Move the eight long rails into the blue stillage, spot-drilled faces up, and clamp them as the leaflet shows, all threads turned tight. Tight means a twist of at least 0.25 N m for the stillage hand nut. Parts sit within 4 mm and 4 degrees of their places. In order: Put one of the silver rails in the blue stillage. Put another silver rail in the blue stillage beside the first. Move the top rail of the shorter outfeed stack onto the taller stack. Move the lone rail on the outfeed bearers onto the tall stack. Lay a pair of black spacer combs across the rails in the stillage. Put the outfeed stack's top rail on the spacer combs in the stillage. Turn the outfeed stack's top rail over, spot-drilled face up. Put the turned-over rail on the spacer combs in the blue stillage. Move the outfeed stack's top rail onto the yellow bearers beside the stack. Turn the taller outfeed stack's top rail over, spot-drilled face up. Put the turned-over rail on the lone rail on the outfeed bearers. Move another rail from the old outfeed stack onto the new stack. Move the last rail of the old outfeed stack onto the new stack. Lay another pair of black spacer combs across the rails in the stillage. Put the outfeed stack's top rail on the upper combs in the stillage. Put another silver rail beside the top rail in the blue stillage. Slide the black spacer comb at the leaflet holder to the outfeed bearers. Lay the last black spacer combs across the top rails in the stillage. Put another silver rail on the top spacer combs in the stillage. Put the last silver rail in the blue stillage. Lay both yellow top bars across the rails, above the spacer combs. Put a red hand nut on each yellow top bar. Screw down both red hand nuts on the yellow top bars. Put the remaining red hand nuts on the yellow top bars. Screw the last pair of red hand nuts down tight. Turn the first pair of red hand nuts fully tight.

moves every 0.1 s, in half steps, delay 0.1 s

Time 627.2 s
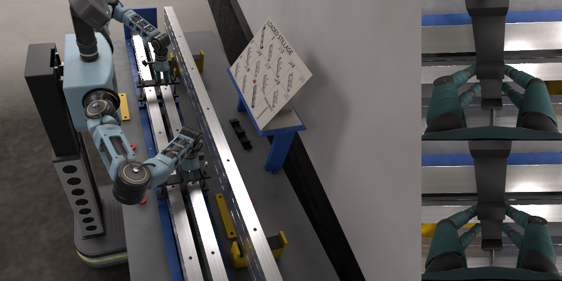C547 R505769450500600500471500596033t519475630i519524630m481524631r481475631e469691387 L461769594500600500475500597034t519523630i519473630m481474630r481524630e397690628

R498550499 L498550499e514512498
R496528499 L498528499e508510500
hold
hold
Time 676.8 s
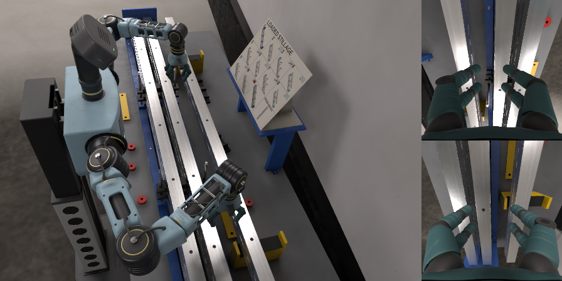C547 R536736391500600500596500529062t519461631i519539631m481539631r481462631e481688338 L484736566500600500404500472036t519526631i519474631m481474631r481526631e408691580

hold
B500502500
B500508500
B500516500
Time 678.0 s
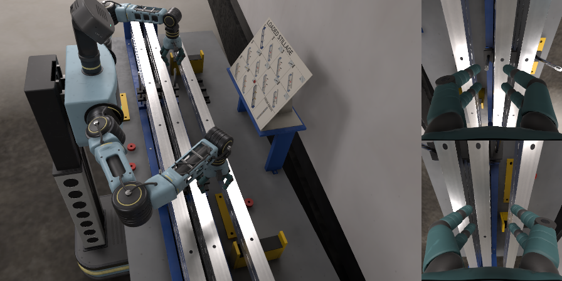C547 R524736428500600500596500529062t519461631i519539631m481539631r481462631e469688375 L472736603500600500404500471036t519526631i519474631m481474631r481526631e397691618

B500568500
B500569500
B500568500
B500566500
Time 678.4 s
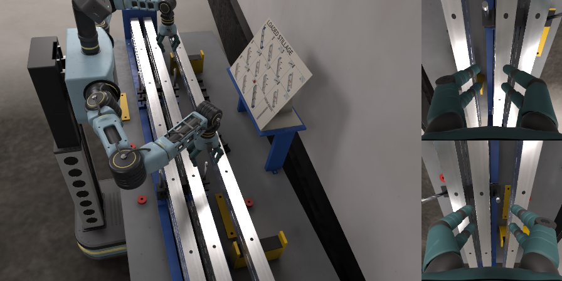C547 R516736457500600500596500529062t519461631i519539631m481539631r481462631e461688403 L464736632500600500404500471036t519526631i519474631m481474631r481526631e389691646

B499562500
B500557499
B500552499
B500545500
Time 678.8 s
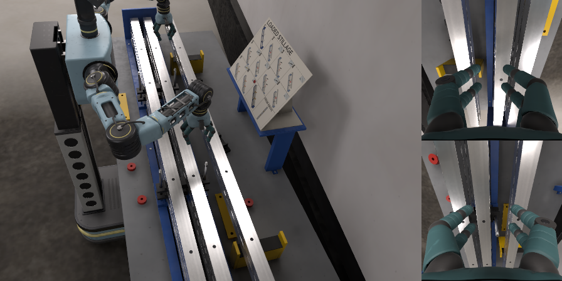C547 R509736480501600500596499528062t519461631i519539631m481539631r481462631e454688426 L457737655500600500404500471036t519526631i519474631m481474631r481526631e382691669

B499538500
B500530500
B500522500
B500512500
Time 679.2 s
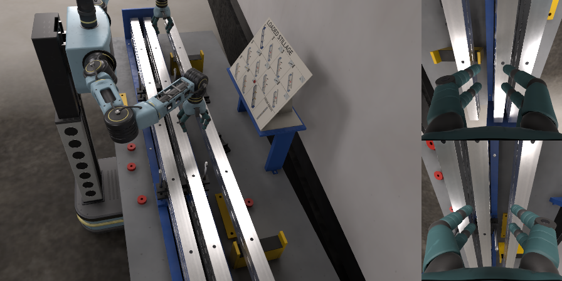C547 R505736493501600500596500529062t519461631i519539631m481539631r481462631e450688439 L453737668500600500404500471036t519526631i519474631m481474631r481526631e379691682

hold
hold
hold
hold
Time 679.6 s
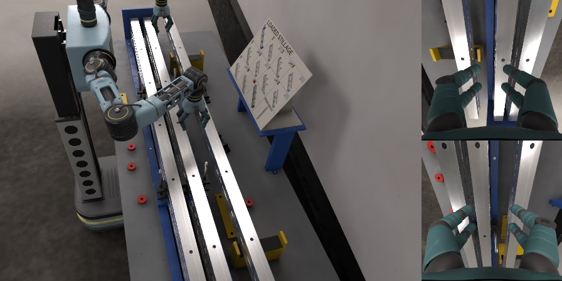C547 R505736493500600500596500528062t519461631i519539631m481539631r481462631e450688440 L453736668500600500404500472036t519526631i519474631m481474631r481526631e378691683

hold
R521510536500498500500t500503500i500497500m500497500r500502500
R546524566t500506500i500491500m500491500r500509500
R565536592500496500500t500503500i500497500m500497500r500502500
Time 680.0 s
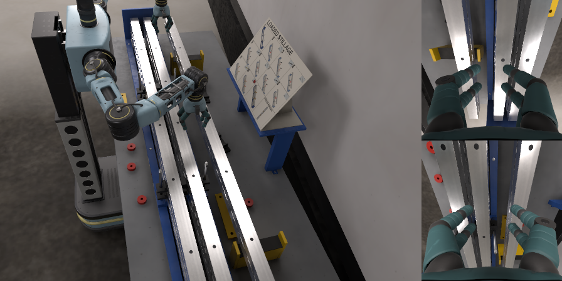C547 R508738497500600500596500529056t519464631i519537631m481536631r481464631e455687443 L453736668500600500404501471036t519526631i519474631m481474631r481526631e378691683

R573540602500496500500t500508500i500488499m500488499r500512499
R572538607499496498500t500499500i500502500m500502500r500498500
R570538607501496498500
R570536607501494498500e579496602
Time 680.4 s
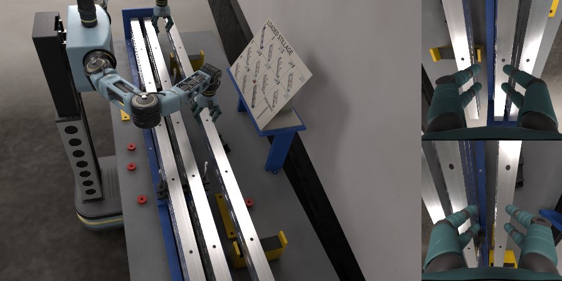C547 R520744514499600499595501531051t519466631i519533631m481533631r481467631e471685457 L453736669500600500404500472036t519526631i519474631m481474631r481526631e378691683

R569538605e573500610
R571544603501494498500
R568552599
R560568589
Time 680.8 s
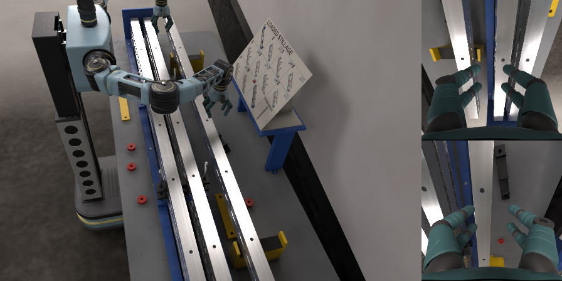C547 R532751531498600499594502534055t519464631i519536631m481536631r481465631e482686475 L453736669500600500404500471036t519526631i519474631m481474631r481526631e378691683

R551586577503496495500
R536606554
R524620535e510556566
R513628515
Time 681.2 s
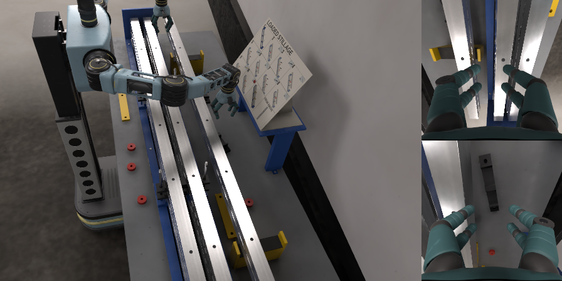C547 R540768542499600499594501535055t519464631i519536631m481536631r481464631e486694490 L453737669500600500404500471036t519526631i519474631m481474631r481526631e378691683

R505630505
R500628500501500498500
R498620499
R498588499
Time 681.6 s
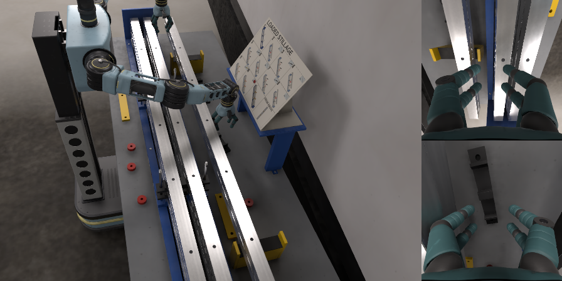C547 R540789543499600500594501535055t519464631i519536631m481536631r481464631e486705497 L453736669500600500404500471036t519526631i519474631m481474631r481526631e378691683

R498552499
hold
hold
hold
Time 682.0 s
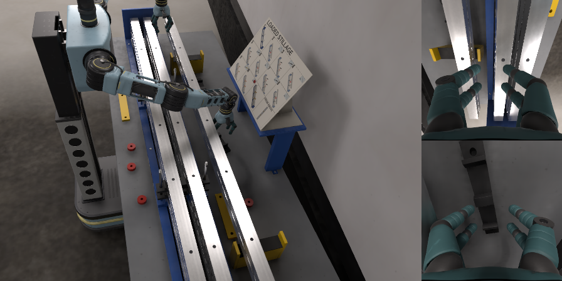C547 R540795543500600500594500535055t519464631i519536631m481536631r481464631e485709500 L453736669500600500404500472036t519526631i519474631m481474631r481526631e378691683

hold
hold
hold
R499500496
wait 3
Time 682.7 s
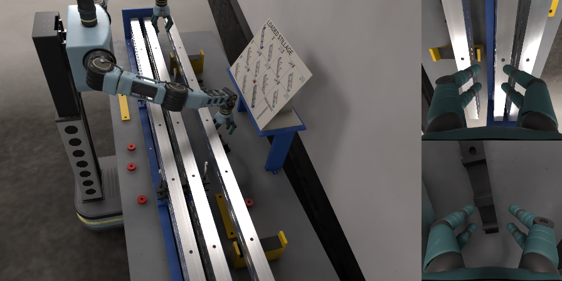C547 R541795543500600500594500535055t519464631i519536631m481536631r481464631e485709499 L453736669500600500404500472036t519526631i519474631m481474631r481526631e378691683

R500498500500482500500
R502498501500468500500
R501500502500466500500
R500500500500478500500
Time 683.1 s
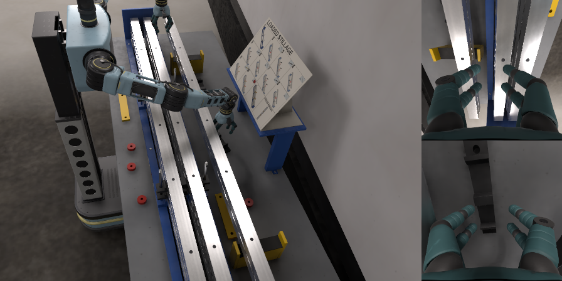C547 R541795543500600500588500547055t519464631i519536631m481536631r481464631e485709500 L453736669500600500404500471036t519526631i519474631m481474631r481526631e378691683

hold
hold
hold
hold
R486522496500498500500
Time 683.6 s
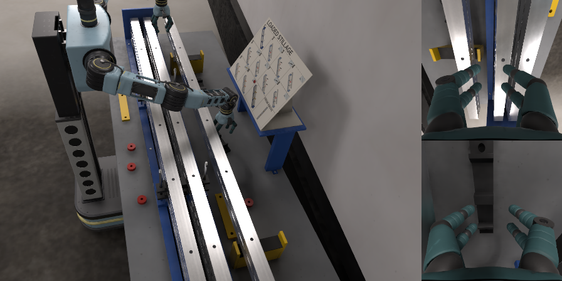C547 R541796543500600500586500551055t519464631i519536631m481536631r481464631e485710501 L453736669500600500404500471036t519526631i519474631m481474631r481526631e378691683

R477544492
R474558489e492524502
R474562491e490526507
R483550492
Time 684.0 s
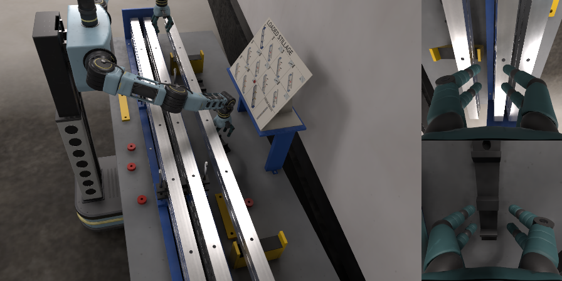C547 R538804542500600500586501552055t519465631i519536631m481536631r481464631e484713501 L453737669500600500404500471036t519526631i519474631m481474631r481526631e378691683

R491542496
hold
R500512500
R499504498
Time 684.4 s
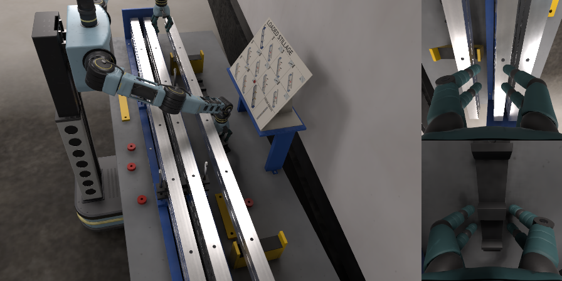C547 R537809542500600500586500552055t519464631i519536631m481536631r481464631e483716503 L453737669500600500404500472036t519526631i519474631m481474631r481526631e378691683

hold
hold
hold
Rt500505500i500495500m500495500r500505500
hold
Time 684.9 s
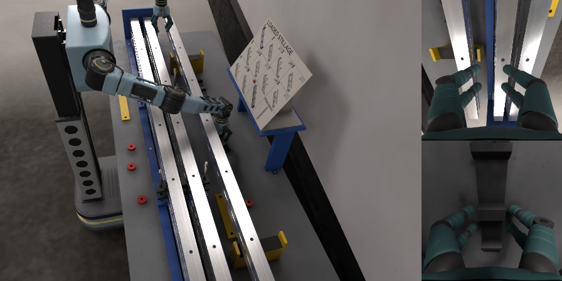C547 R537809542500600500586500552055t519464631i519535631m481535631r481464631e483716503 L453737669500600500404500472036t519526631i519474631m481474631r481526631e378691683

R497502497t500505500
Rt500505500i500495500m500495500r500505500
Ri500495500m500495500r500505500
Rt500505500i500495500m500495500r500505500
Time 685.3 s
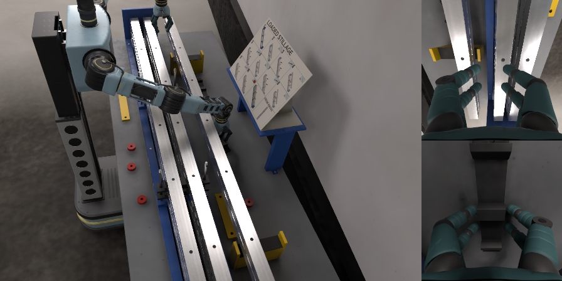C547 R537809542500600500586500552045t519470631i519532631m481532631r481468631e483716503 L453737669500600500404500472036t519526631i519474631m481474631r481526631e378691683

Rt500504500i500495500m500495500r500505500
Rt500505500i500495500m500495500r500505500
Rt500499500i500495500m500495500r500505500
Rt500501500i500499500m500499500r500501500
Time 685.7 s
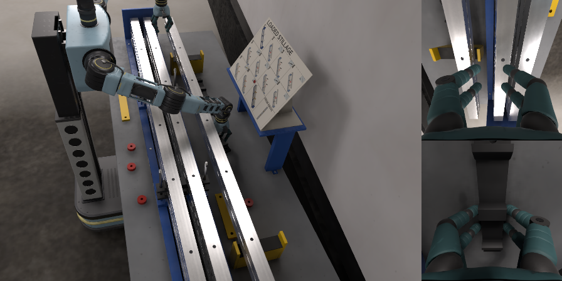C547 R537809542500600500586500552038t519473631i519528631m481528631r481473631e483716503 L453737669500600500404500471036t519526631i519474631m481474631r481526631e378691683

Rt500510497i500485496m500485496r500514496
Rt500520493i500471489m500471489r500528489
Rt500525490i500462483m500462482r500537483
Ri500463483r500535484
Rr500534484
